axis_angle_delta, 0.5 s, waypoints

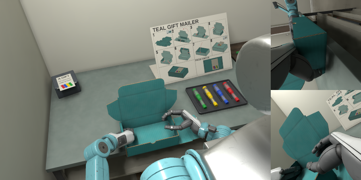R 461 86 915, 12 99 -7, 98 -10 16, 28, tips 16 26 124, 21 69 125, 4 69 125. L 497 267 873, 81 -2 -59, 3 100 0, 5, tips 13 -37 123, 20 -56 123, 5 -56 126. Base. Camera -122 323 1666, 73 -15 -67, -27 -96 -7

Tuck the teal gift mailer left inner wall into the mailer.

right position: -0.2 -1.1 1.9; rotation: -0.99 -0.05 0.11 4.7; gripper: 4.5; thumb: -0.1 -1.0 0.0; index: 0.0 0.9 0.0; middle: 0.0 0.8 0.0
left position: 0.1 0.0 -1.4; rotation: 0.06 0.99 -0.13 9.6; gripper: 0.0; thumb: 0.4 -1.5 -0.5; index: 0.0 0.4 -0.2; middle: 0.0 0.9 -0.4
base: 0.0 0.0 0.0
